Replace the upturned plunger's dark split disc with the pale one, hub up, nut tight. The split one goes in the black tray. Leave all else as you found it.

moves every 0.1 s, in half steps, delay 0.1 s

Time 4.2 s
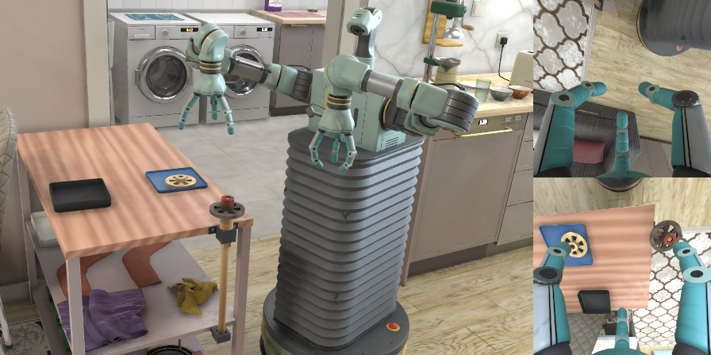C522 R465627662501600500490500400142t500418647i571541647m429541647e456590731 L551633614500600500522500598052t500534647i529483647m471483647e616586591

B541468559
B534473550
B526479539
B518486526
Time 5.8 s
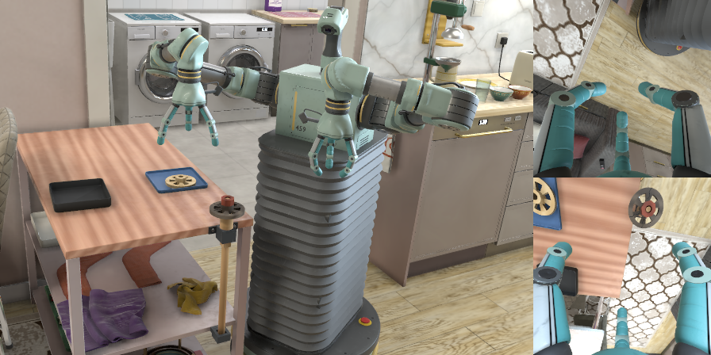C522 R455627634500600500512500401142t500421647i568540647m432540647e429590696 L548633605500600500504500600052t500534647i529483647m471483647e617586596

R479528557500456500500t500510499i491495499m509495499 L425522536500542500500
R472536574500442500500t500506500i491495500m509495500 L403528548500556500500
R470540586500434500500t500505500i490495500m510495500 L387532557499566501500
R469542591500430500500t500505500i490494500m510494500 L378536559499570501500
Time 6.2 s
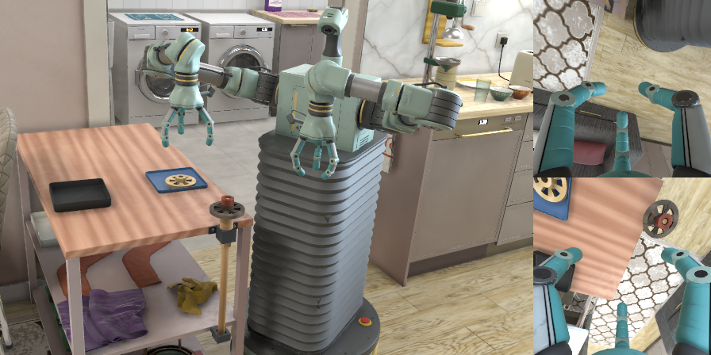C522 R452631642500600500534500406115t500433647i556532647m444532647e426592703 L537637610500600500526500597052t500534647i529483647m471483647e607586594

R470544595500428500500t500506500i490494500m510494500 L375538562499574501500
R469544593500426500500t500507500i490494500m510494500 L374538561500574500500
R470544595500426500500t500508500i490494500m510494500 L374538561500574500500
R471544593500426500500t500509500i490494500m510494500 L374538561500574500500
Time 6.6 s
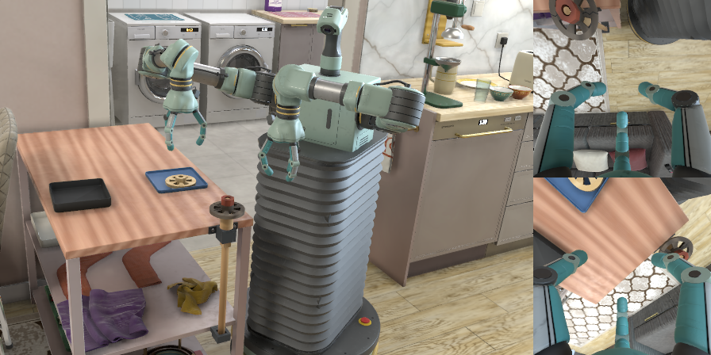C522 R447639657500600500567500426092t500441647i544526647m456526647e420596717 L517643619500600500560500580052t500534647i529483647m471483647e586587595

R470544592500426500500t500509500i490494500m510494500 L375538562501574501500
R472540588500430500500t500509500i489494500m511494500 L377540561500574503500e370526545
R475536580501436501500t500509500i495497500m505497500 L380546558500574503500
R481528563501450501500t500512500i495497500m505497500 L397556550500570503500
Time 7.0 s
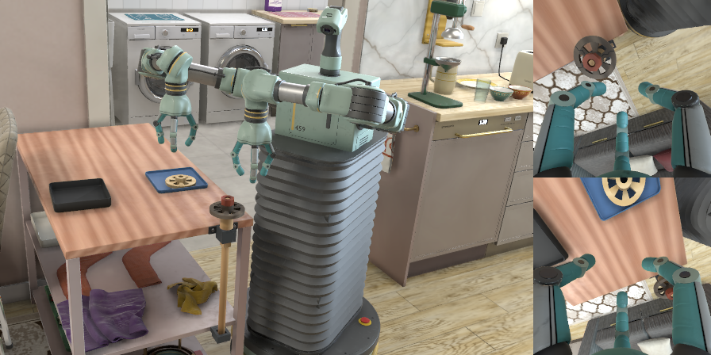C522 R442646671500600499590499457066t500452647i533519647m467519647e417600733 L498649628501600500586500550052t500534647i529483647m471483647e565589600

R489520545501464501500t500512500i497498500m503498500 L417566540500562500500
R496510525500478500500t500502500 L449564527500550500500e442520531
Rt500508498i486492496m514492496 L474552513499534501500e466492525
Rt500504500i499500500m501500500 L491530505500520503500e485480516
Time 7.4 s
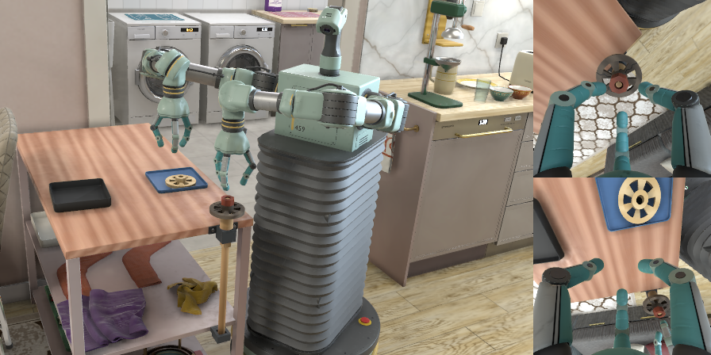C522 R439649677500600500597500475054t500462647i529517647m471517647e417603742 L485659634501600500598499520052t500534647i529483647m471483647e550594607

R503498503t500511497i490494496m510494496 L501514501e495482510
Rt500501501i506503502m494503502
Ri505503501m495503501
hold
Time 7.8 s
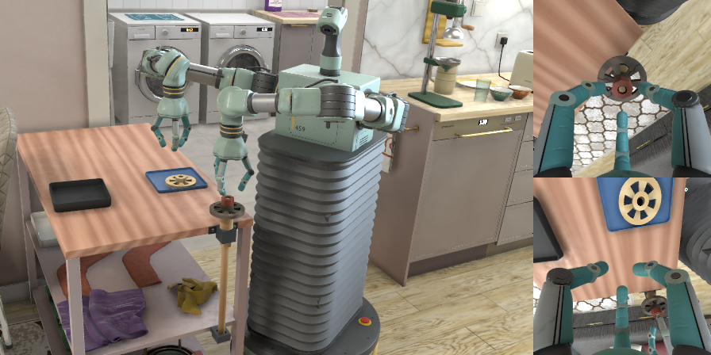C522 R439649678500600500597500476041t500469646i523513645m477513645e417603743 L484662634500600500599500514052t500534647i529483647m471483647e549591609

hold
L503496500
hold
R504496499
L504496499
R504496499
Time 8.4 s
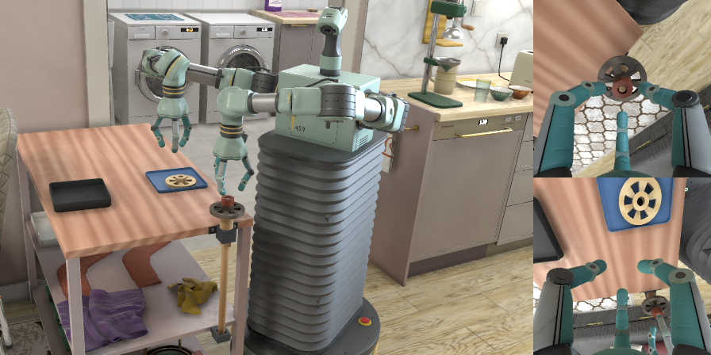C522 R439649678500600500597500476050t500467647i528517646m472517646e417603743 L484662634500600500599500514052t500534647i529483647m471483647e549590609

hold
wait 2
L503506500
L503518500
L501534499
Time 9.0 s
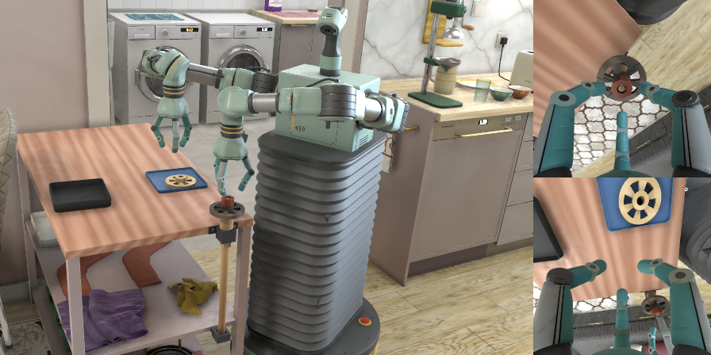C522 R439649678500600500597500476050t500467647i528517646m472517646e417603743 L484662634500600500599500514052t500534647i529483647m471483647e549591608

L501546499
L501546499
L503538500
L504524502
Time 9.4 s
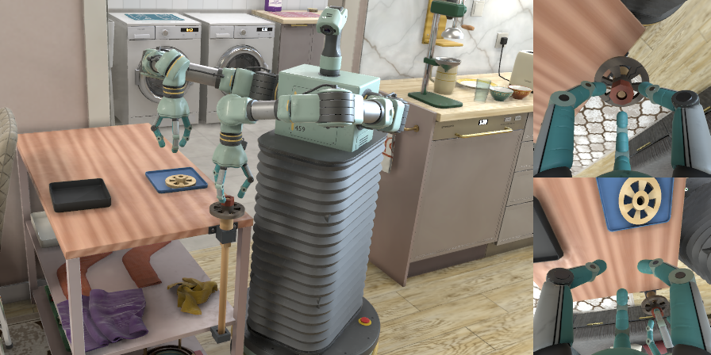C522 R439649677500600500597500476050t500467647i528517646m472517646e417603743 L484668633500600500599500514052t500534647i529483647m471483647e548594608

hold
hold
hold
hold
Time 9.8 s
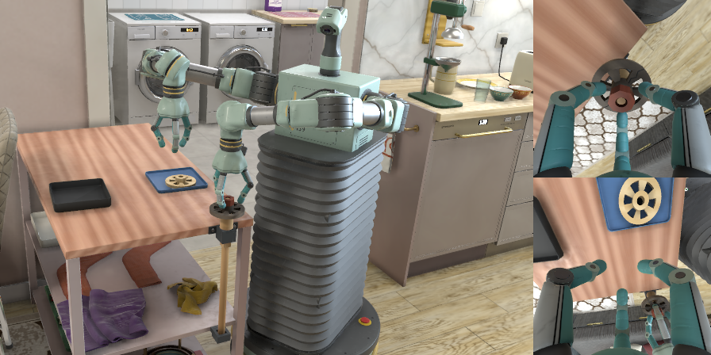C522 R439649678500600500597500476050t500467647i528517646m472517646e417603743 L484671634500600500599500514052t500534647i529483647m471483647e548596608

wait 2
Lt500491500i492505500m508504500
Lt500488500i489507500m511506500
Lt500488500i489507500m511506500
Lt500495498i493504497m507504497
Lt500487494i482510490m518510490
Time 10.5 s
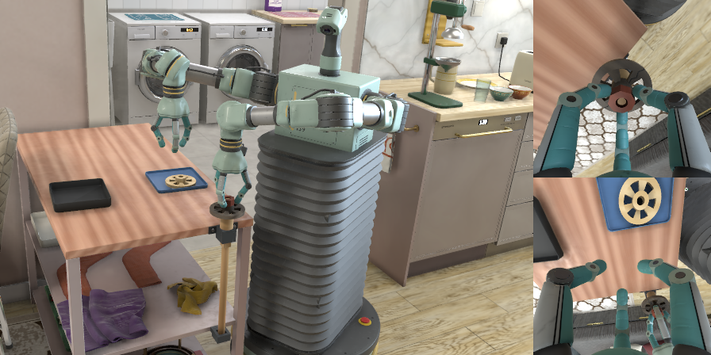C522 R439649678500600500597500476050t500467647i528517646m472517646e417603743 L484671634500600500599500514034t500524647i522488648m478487647e548596607

Lt500477487i470517479m529517479
L501496501500492500500t500473485i467519476m533519476
L501496501500478500500i467519476
R504496502 L501494501500454500500
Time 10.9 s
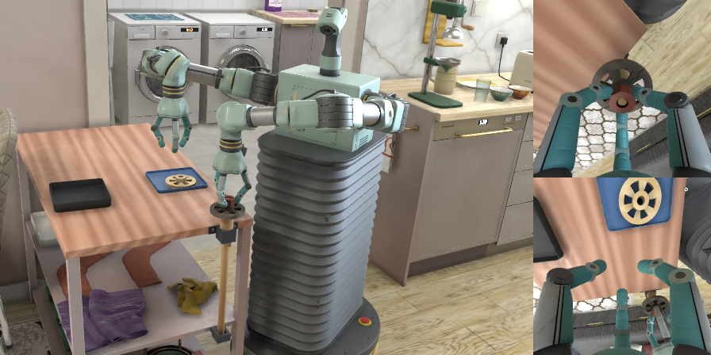C522 R439649677500600500597500476050t500467647i528517646m472517646e417603743 L484672634500600500599500516030t500523645i520488646m481488645e548597608

L501494501500430500500
L503494500500404500500
L503494500500380500500
L503494500500360500500
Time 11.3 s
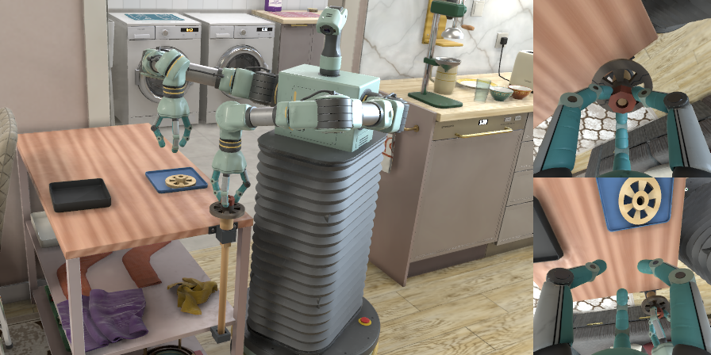C522 R440649678500600500597500476050t500467647i528517646m472517646e417603743 L484672634500600500590500544030t500522645i520488646m481488645e548597607

L503494500499350501500
L503494500499346501500e500524494
L503496500499344501500
L503496500500344500500
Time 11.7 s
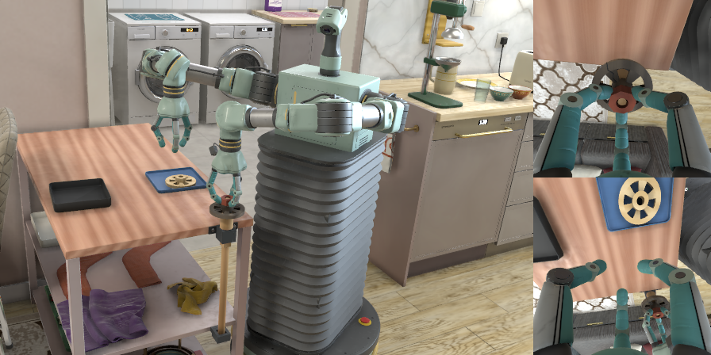C522 R440649678500600500597500476050t500467647i528517646m472517646e417603743 L484671634500600500536500593030t500522645i520489646m481488645e548600607

L503496500500344500500
L503496500500344500500
L501496501499344501500m531520477e497532497
L503496500499344501500
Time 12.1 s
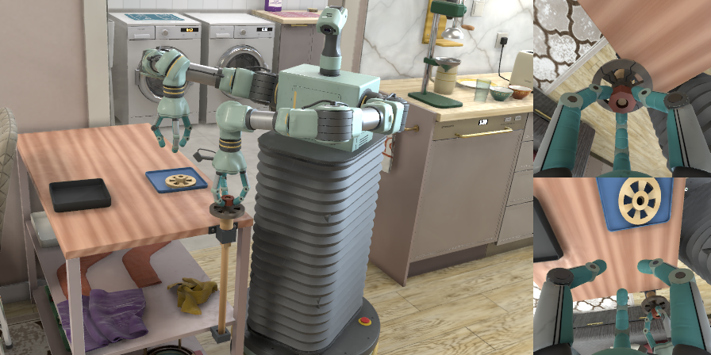C522 R440649678500600500597500476050t500467647i528517646m472517646e417603743 L484671634500600500447500585030t500522645i520488646m481488645e548605606

L503496500499344501500
L503496500500344500500
L501496501500344500500
L501496501500344500500e497536500
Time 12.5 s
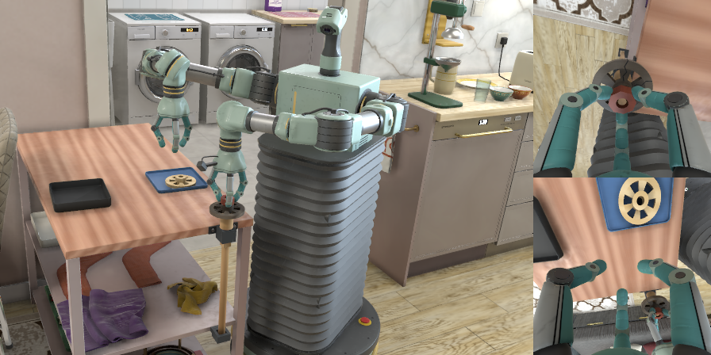C522 R440649678500600500597500476050t500467647i528517646m472517646e417603743 L484671634500600500404500528030t500522645i519488646m481488645e548609605

L503496500500344500500
L503496500500344500500
Re499502499 L503496500500344500500e494542503
L503496500500344500500
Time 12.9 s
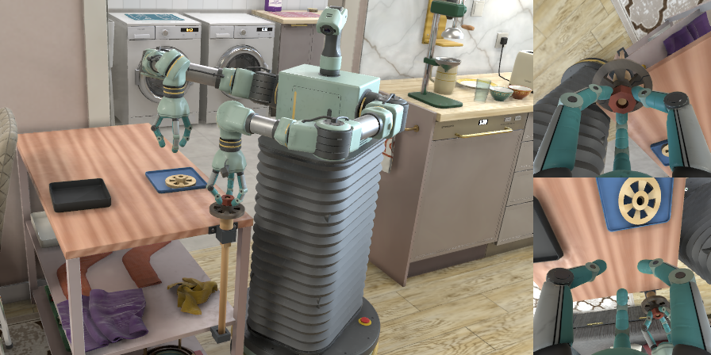C522 R440649678500600500597500476050t500467647i528517646m472517646e417603743 L484671634500600500414500449030t500522645i519488646m481488645e548614605

L503496500500344500500i468520476
L503496500500344500500
L503496500500344500500e490544509
L503496500500344500500e495536507
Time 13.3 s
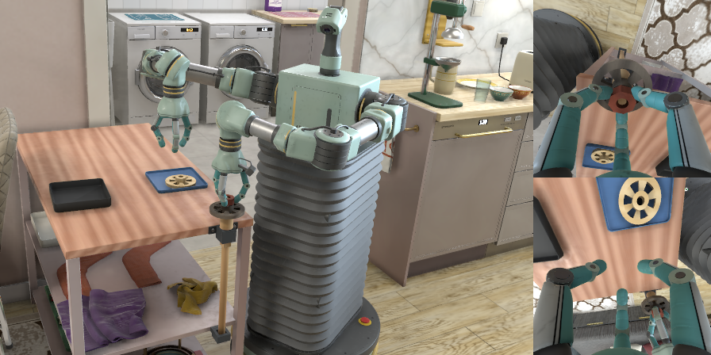C522 R440649678500600499597500476050t500467647i528517646m472517646e417603743 L484671634500600500479500402030t500522645i519488646m481488645e548620605

L503496500500344500500e493522507
L503496500500344500500i468520476m530521477e496510504
L503496500500344500500e497506503
L503496500500344500500
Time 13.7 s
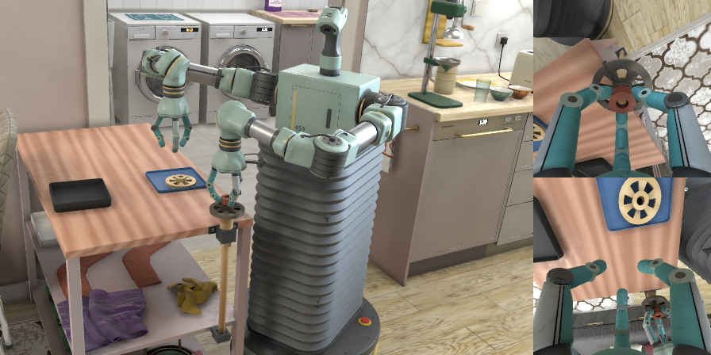C522 R440649678500600499597500476050t500467647i528517646m472517646e417603743 L484671634500600500558500418030t500522645i519488646m481488645e547624606

L503496500500344500500
L503496500500350500500
L503496500500362500500e491542514
L504496502500392500500
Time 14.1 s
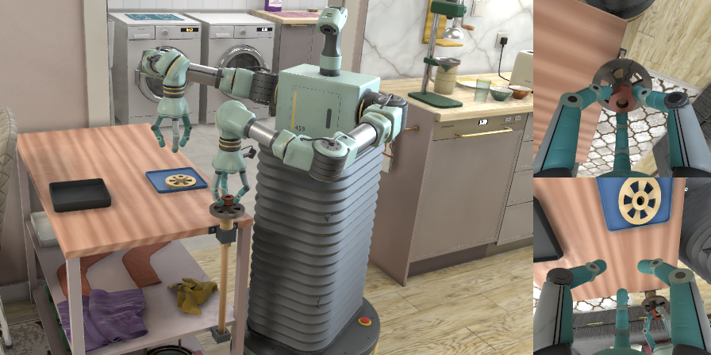C522 R440649678500600500597500476050t500467647i528517646m472517646e417603743 L484671633500600500599500487030t500523645i519489646m480488645e547627607

L504496502500432500500
hold
hold
hold
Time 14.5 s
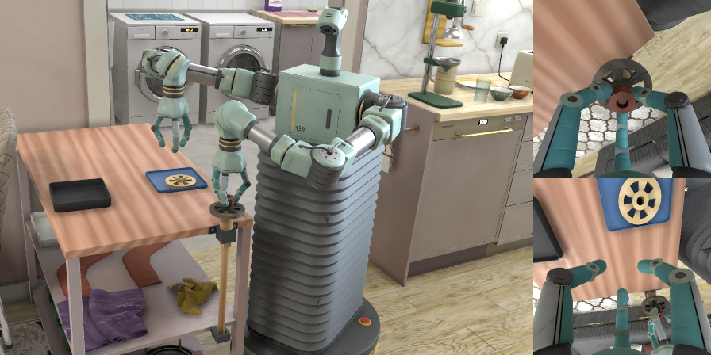C522 R440649678500600500597500476050t500467647i528517646m472517646e417603743 L484671634500600500595500533030t500523645i519489646m480488645e546633608

L501496501499498501500
hold
hold
Lt500474485i469521476m530520478
